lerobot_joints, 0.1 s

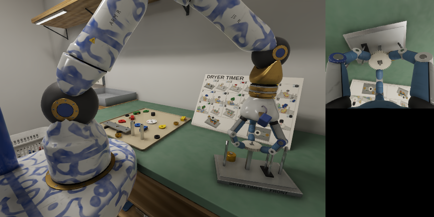R joints 39 28 -15 101 10 52 -127, 359 -356 92, 2 0 -100, 35 94 1, 46, tips 0 -31 132, 28 14 132, -28 15 133. Torso joints 522. Base. Camera -95 -360 320, 79 54 -29, 57 -82 0
{"j1.pos": 38.7, "j2.pos": 27.9, "j3.pos": -15.1, "j4.pos": 101.0, "j5.pos": 9.9, "j6.pos": 51.8, "j7.pos": -127.4, "grip.pos": 32, "thumb_x.pos": 0.0, "thumb_y.pos": -30.5, "thumb_z.pos": 132.2, "index_x.pos": 27.6, "index_y.pos": 14.3, "index_z.pos": 132.4, "middle_x.pos": -27.6, "middle_y.pos": 14.8, "middle_z.pos": 133.1, "t1.pos": 522.4, "forward.pos": 0.0, "left.pos": 0.0, "turn_left.pos": 0.0}

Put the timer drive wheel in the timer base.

{"j1.pos": 39.0, "j2.pos": 29.2, "j3.pos": -14.7, "j4.pos": 101.7, "j5.pos": 10.2, "j6.pos": 49.9, "j7.pos": -127.7, "grip.pos": 22, "thumb_x.pos": 0.0, "thumb_y.pos": -29.6, "thumb_z.pos": 132.2, "index_x.pos": 24.5, "index_y.pos": 13.6, "index_z.pos": 131.5, "middle_x.pos": -25.4, "middle_y.pos": 13.9, "middle_z.pos": 132.5, "t1.pos": 522.4, "forward.pos": 0.1, "left.pos": 0.0, "turn_left.pos": 0.0}
